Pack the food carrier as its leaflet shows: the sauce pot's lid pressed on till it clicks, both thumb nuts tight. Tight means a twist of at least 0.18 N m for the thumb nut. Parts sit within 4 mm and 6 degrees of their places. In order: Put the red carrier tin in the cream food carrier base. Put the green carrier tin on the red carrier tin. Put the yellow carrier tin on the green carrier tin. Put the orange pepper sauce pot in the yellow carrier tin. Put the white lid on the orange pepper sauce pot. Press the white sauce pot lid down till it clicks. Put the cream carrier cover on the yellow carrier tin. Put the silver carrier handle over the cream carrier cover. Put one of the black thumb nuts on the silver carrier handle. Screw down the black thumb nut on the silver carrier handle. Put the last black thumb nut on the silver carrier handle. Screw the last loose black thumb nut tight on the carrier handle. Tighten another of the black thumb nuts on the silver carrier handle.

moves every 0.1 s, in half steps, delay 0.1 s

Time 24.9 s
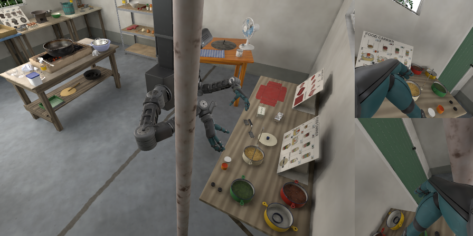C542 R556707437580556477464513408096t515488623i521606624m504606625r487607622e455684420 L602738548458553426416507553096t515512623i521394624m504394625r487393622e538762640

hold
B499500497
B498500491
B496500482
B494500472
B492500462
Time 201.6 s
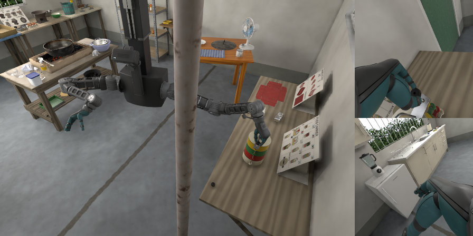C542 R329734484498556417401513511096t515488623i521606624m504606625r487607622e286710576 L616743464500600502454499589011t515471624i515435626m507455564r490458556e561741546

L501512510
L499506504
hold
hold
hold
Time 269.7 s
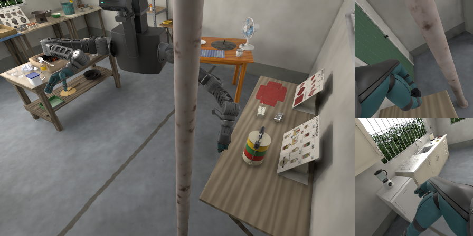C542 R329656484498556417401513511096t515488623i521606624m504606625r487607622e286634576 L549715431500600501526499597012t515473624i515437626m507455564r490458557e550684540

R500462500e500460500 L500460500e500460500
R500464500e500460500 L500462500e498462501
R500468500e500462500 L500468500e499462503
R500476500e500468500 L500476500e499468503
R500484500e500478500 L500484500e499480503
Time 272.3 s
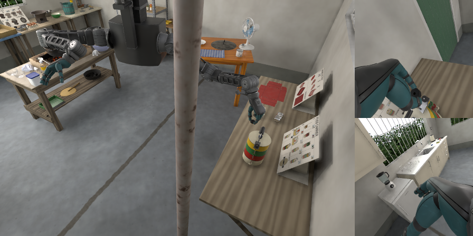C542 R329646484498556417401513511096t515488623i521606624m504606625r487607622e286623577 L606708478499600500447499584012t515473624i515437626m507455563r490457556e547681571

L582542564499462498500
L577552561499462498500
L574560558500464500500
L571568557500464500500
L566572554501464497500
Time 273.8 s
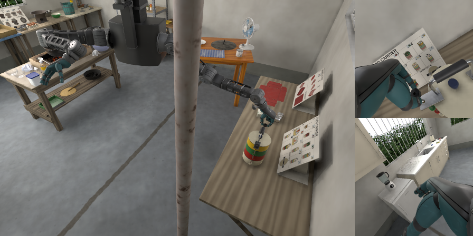C542 R329646484498556417401513511096t515488623i521606624m504606625r487607622e286623576 L639743505500600501409500542012t515473624i515437626m507455563r490457556e544684567

L497506503
L493514504
L493512504
L496506501
hold
hold
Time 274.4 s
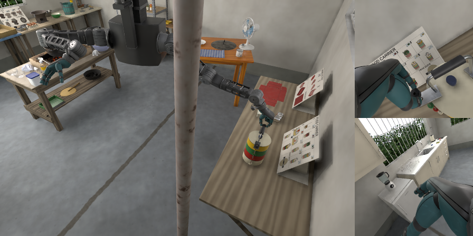C542 R329646484498556417401513511096t515488623i521606624m504606625r487607622e286623576 L638745506500600501409500542012t515473624i515437626m507455563r490457556e543685568

hold
L501502502
L501506502
L500510500
L500510500
L500510500
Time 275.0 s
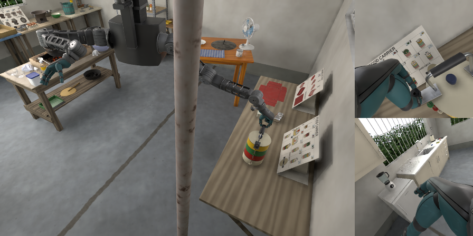C542 R329646484498556417401513511096t515488623i521606624m504606625r487607622e286623577 L638747506500600501409500542012t515473624i515437626m507455563r490457556e543685567

L500510500
L500510500
L500510500
L500510500
L500510500
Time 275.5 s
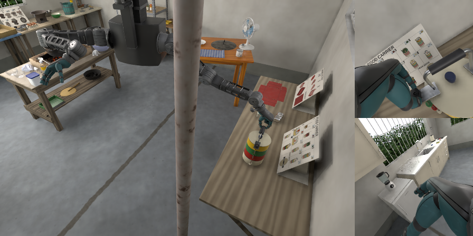C542 R329646484498556417401513511096t515488623i521606624m504606625r487607622e286623577 L638749506500600501409500542012t515473624i515437626m507455563r490457556e543685566

L500500500
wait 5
Lt501490498i502510498
Lt500497499i500503499m500500501r500500501
Lt500505500i500495500m500500502r500501502
Lm500500503r500501503
Lm500500503
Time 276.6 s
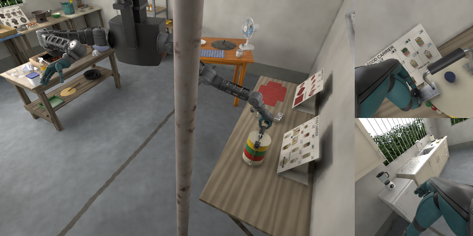C542 R329646484498556417401513511096t515488623i521606624m504606625r487607622e286623576 L638749506500600501409500542017t515476624i515433626m507455565r490458558e543685566

Lr500500502
Lm500500502
Lt500499500i500502500r500500501
Lt500494499i500506499m500500502r500500501
Lt501489499i501511498
Lt500487498i501513497r500500501
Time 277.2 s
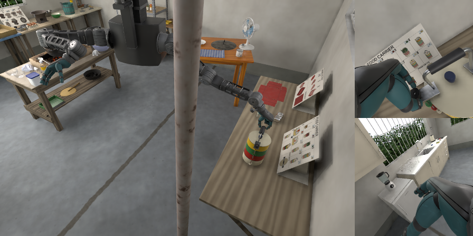C542 R329646484498556417401513511096t515488623i521606624m504606625r487607622e286623577 L638749506500600501409500542013t516474624i515436625m507456569r490458560e543685566

Lt498489498i502511497
L501500502t497490498
L501500502t497489498i504511497
Lt496488498i504511497m500500501
Lt496488498i505512497
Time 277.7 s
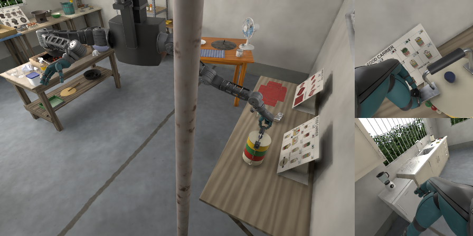C542 R329646484498556417401513511096t515488623i521606624m504606625r487607622e286623577 L638749506500600501409500542011t512473625i519438626m507455569r490458561e543685566

Lt496487498i504512497r500500501
Lt497486498i502512497
Lt499485498i501512497
Lt500486498i499511497
Lt496497499i503500500
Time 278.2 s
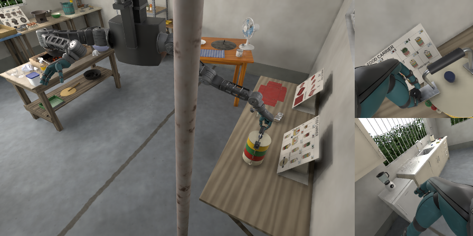C542 R329646484498556417401513511096t515488623i521606624m504606625r487607622e286623577 L638749506500600501409500542005t504470625i527443625m507455570r490458562e543685566

Lt495500499i504497500
Lt496501499i504496500
Lt501504500i499494500
Lt508507500i492493500
Lt514507500i487493500
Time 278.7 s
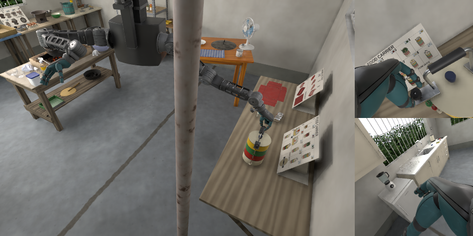C542 R329646484498556417401513511096t515488623i521606624m504606625r487607622e286623576 L638749506500600501409500542012t502473624i528437626m507455570r490458562e543685566

Lt513505500i487496500
Lt508499500i492502500
Lt504492499i498508499
Lt502488498i501513498
Lt499489498i502512497
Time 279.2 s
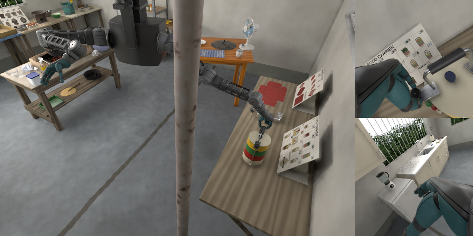C542 R329646484498556417401513511096t515488623i521606624m504606625r487607622e286623576 L638749506500600501409500542013t515473624i515436626m507455570r490458562e543685566

Lt498490498
Lt497489498i503511497
Lt497489498i504511497
Lt497488498i505512497
Lt497487498i505512497
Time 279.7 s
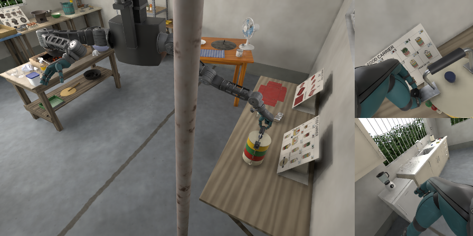C542 R329646484498556417401513511096t515488623i521606624m504606625r487607622e286623576 L638749506500600501409500542011t510472624i520438626m507455570r490458562e543685566

Lt497486498i503513497
Lt499485498
Lt501486498i500512497
Lt497496500i503502500
Lt496499500i504499500
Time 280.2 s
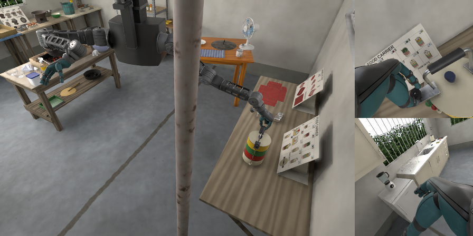C542 R329646484498556417401513511096t515488623i521606624m504606625r487607622e286623576 L638749506500600501409500542005t502469625i528443626m507455570r490458562e543685566

Lt496500500i504497500
Lt500503500i502495500
Lt506506500i495493500
Lt512508500i488493500
Lt514506500i486495500
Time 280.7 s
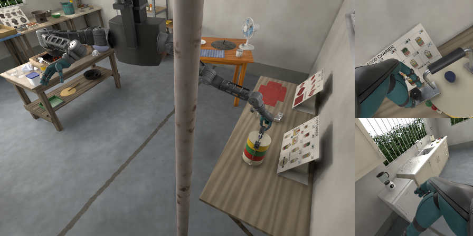C542 R329646484498556417401513511096t515488623i521606624m504606625r487607622e286623577 L638749506500600501409500542014t505474625i525435626m507455570r490458562e543685566

Lt510502499i490499499
Lt505495499i496506499
Lt502489498i500511498
Lt501488498i501512498
Lt499489498i502511497
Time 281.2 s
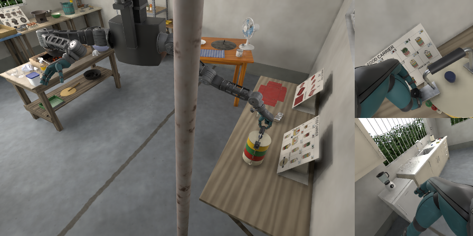C542 R329646484498556417401513511096t515488623i521606624m504606625r487607622e286623577 L638749506500600501409500542012t515473624i515437626m507455570r490458562e543685566

Lt498489498i503511497
Lt497489498i504511497
Lt496488498i504511497
Lt496487498i504512497
Lt497486498i504512497
